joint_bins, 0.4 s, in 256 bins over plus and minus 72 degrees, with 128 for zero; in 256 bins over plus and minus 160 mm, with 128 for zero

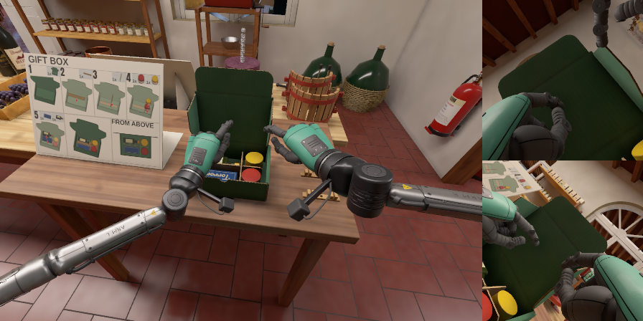R joints 68 79 -81 137 -11 -46 77, 515 -190 152, 66 -1 -75, 70 36 62, 0, tips 32 78 95, 29 110 121, 5 40 64, -10 38 58, -22 38 55. L joints 54 29 -74 94 -59 -35 110, 614 -53 107, 76 -41 -50, -44 23 -87, 0, tips 33 -78 94, 29 -110 121, 5 -40 64, -10 -37 59, -22 -37 54. Torso joints 228. Base. Head -10 35. Camera 149 -15 484, 72 -14 -68, -17 -98 2

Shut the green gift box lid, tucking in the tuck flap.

145 125 132 127 162 132 79 0 128 128 128 128 128 128 128 128 128 128 128 128 128 128 128 128 128 128 128 128 128 128 0 128 128 128 128 128 128 128 128 128 128 128 128 128 128 128 128 128 128 128 128 128
